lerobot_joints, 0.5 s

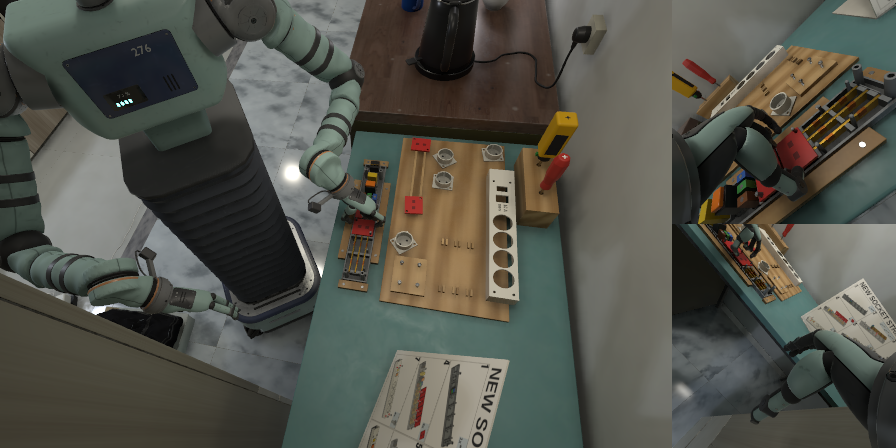R joints 34 29 -38 101 75 -82 12, 439 -50 109, 0 0 -100, 47 88 0, 81, tips 13 -10 103, 18 89 104, 3 90 105. L joints -2 42 -26 121 34 -111 130, 345 331 32, 9 -7 -99, -56 -83 1, 36, tips 13 -6 94, 13 -73 95, 5 -37 62. Torso joints 369. Base. Camera 769 163 819, -50 12 -86, 38 92 -9
{"right_j1.pos": 34.4, "right_j2.pos": 28.6, "right_j3.pos": -38.1, "right_j4.pos": 101.3, "right_j5.pos": 74.7, "right_j6.pos": -82.1, "right_j7.pos": 12.5, "right_grip.pos": 100, "right_thumb_x.pos": 12.6, "right_thumb_y.pos": -10.4, "right_thumb_z.pos": 103.3, "right_index_x.pos": 17.8, "right_index_y.pos": 89.0, "right_index_z.pos": 104.3, "right_middle_x.pos": 3.4, "right_middle_y.pos": 89.6, "right_middle_z.pos": 105.3, "left_j1.pos": -2.2, "left_j2.pos": 41.8, "left_j3.pos": -25.8, "left_j4.pos": 120.8, "left_j5.pos": 34.1, "left_j6.pos": -110.8, "left_j7.pos": 129.7, "left_grip.pos": 45, "left_thumb_x.pos": 13.1, "left_thumb_y.pos": -6.0, "left_thumb_z.pos": 94.3, "left_index_x.pos": 12.8, "left_index_y.pos": -72.6, "left_index_z.pos": 95.1, "left_middle_x.pos": 5.2, "left_middle_y.pos": -36.9, "left_middle_z.pos": 62.0, "t1.pos": 369.3, "forward.pos": 0.0, "left.pos": 0.0, "turn_left.pos": 0.0}

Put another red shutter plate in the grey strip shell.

{"right_j1.pos": 34.4, "right_j2.pos": 28.6, "right_j3.pos": -38.1, "right_j4.pos": 101.3, "right_j5.pos": 74.7, "right_j6.pos": -82.1, "right_j7.pos": 12.4, "right_grip.pos": 100, "right_thumb_x.pos": 12.6, "right_thumb_y.pos": -10.3, "right_thumb_z.pos": 103.3, "right_index_x.pos": 17.8, "right_index_y.pos": 89.0, "right_index_z.pos": 104.3, "right_middle_x.pos": 3.4, "right_middle_y.pos": 89.6, "right_middle_z.pos": 105.3, "left_j1.pos": -10.7, "left_j2.pos": 41.2, "left_j3.pos": -8.9, "left_j4.pos": 126.0, "left_j5.pos": 44.9, "left_j6.pos": -125.4, "left_j7.pos": 138.2, "left_grip.pos": 44, "left_thumb_x.pos": 13.0, "left_thumb_y.pos": -6.4, "left_thumb_z.pos": 93.7, "left_index_x.pos": 12.7, "left_index_y.pos": -72.3, "left_index_z.pos": 94.6, "left_middle_x.pos": 5.2, "left_middle_y.pos": -36.9, "left_middle_z.pos": 62.4, "t1.pos": 369.2, "forward.pos": 0.0, "left.pos": 0.0, "turn_left.pos": 0.0}
